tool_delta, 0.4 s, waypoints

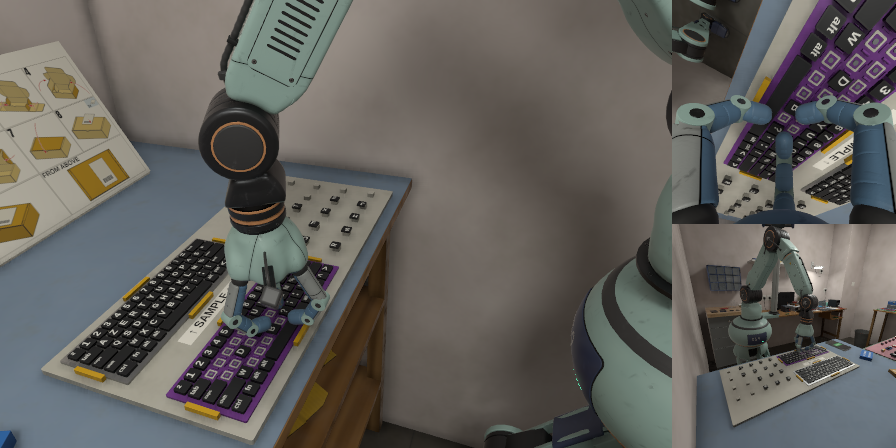R -80 411 451, 6 100 5, -95 4 32, 26, tips 0 -21 132, 18 10 133, -18 11 133. Base. Camera 435, -1 52 85, 100 2 0

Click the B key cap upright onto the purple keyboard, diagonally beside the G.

R492494516504492500500t500500500i500500500m500500500
